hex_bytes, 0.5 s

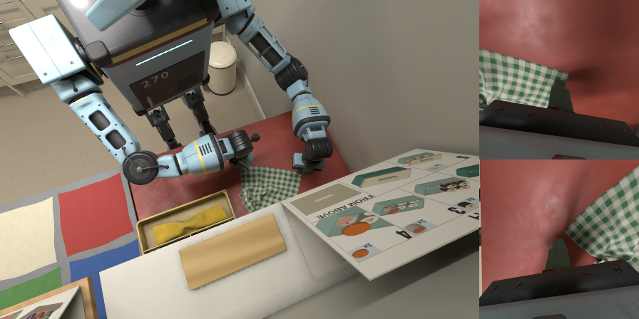R 29 913 303, -1 100 1, 83 1 -55, 0. L 287 917 271, -1 100 -8, 100 1 -8, 0. Base. Camera 964, 4 94 33, 100 -4 0

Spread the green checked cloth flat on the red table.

89B8CE8838027F98A8FFF8048328687FC828827FF5800800800
